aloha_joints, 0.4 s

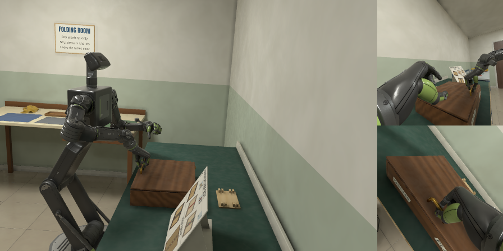R joints 63 72 -86 127 47 -46 38, 403 -220 117, 1 0 -100, 86 50 1, 0, tips 16 42 123, 17 52 124, 7 45 63, -10 43 56, -22 42 51. L joints -4 39 -13 120 118 -34 -44, 383 81 229, 12 -89 -44, -62 27 -73, 21, tips 15 -22 124, 15 -72 125, 6 -44 75, -10 -40 66, -21 -39 59. Torso joints 477. Base. Camera 826 -1886 777, -10 97 -23, 99 12 6
[-0.064, 0.676, -0.220, 2.092, 2.065, -0.590, -0.765, 0.22, 0.015, -0.022, 0.124, 0.015, -0.072, 0.125, 0.006, -0.044, 0.075, -0.010, -0.040, 0.066, -0.021, -0.039, 0.059, 1.098, 1.248, -1.507, 2.208, 0.817, -0.795, 0.665, 0.00, 0.016, 0.042, 0.123, 0.017, 0.052, 0.124, 0.007, 0.045, 0.063, -0.010, 0.043, 0.056, -0.022, 0.042, 0.051, 0.477, 0.000, 0.000, 0.000]

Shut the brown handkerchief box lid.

[-0.064, 0.676, -0.220, 2.092, 2.065, -0.591, -0.766, 0.22, 0.015, -0.022, 0.124, 0.015, -0.072, 0.125, 0.006, -0.044, 0.075, -0.010, -0.040, 0.066, -0.021, -0.039, 0.059, 1.097, 1.247, -1.508, 2.202, 0.821, -0.790, 0.659, 0.01, 0.017, 0.059, 0.116, 0.020, 0.037, 0.117, 0.007, 0.045, 0.063, -0.010, 0.044, 0.056, -0.021, 0.042, 0.051, 0.477, 0.000, 0.000, 0.000]
